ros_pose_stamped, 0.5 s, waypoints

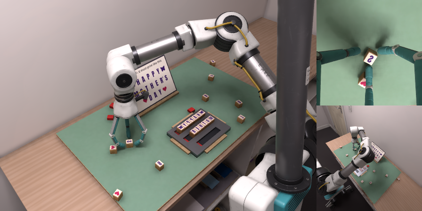R 563 74 35, 0 0 -100, -83 56 0, 39, tips 0 -26 199, 22 13 199, -23 13 199. Base. Camera 17 447 780, 54 -52 -66, -69 -72 0
pose: {position: {x: 0.5627, y: 0.0737, z: 0.0351}, orientation: {x: 0.469, y: -0.883, z: -0.001, w: 0.002}}
gripper: {position: 0.0391}
thumb: {thumb_x: 0.0000, thumb_y: -0.0259, thumb_z: 0.1990}
index: {index_x: 0.0221, index_y: 0.0126, index_z: 0.1989}
middle: {middle_x: -0.0231, middle_y: 0.0129, middle_z: 0.1994}
base: {forward: 0.0000, left: 0.0000, turn_left: 0.000}

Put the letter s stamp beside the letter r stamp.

pose: {position: {x: 0.5629, y: 0.0736, z: 0.0342}, orientation: {x: 0.469, y: -0.883, z: -0.001, w: 0.001}}
gripper: {position: 0.0227}
thumb: {thumb_x: 0.0000, thumb_y: -0.0180, thumb_z: 0.1990}
index: {index_x: 0.0164, index_y: 0.0092, index_z: 0.1989}
middle: {middle_x: -0.0171, middle_y: 0.0095, middle_z: 0.1993}
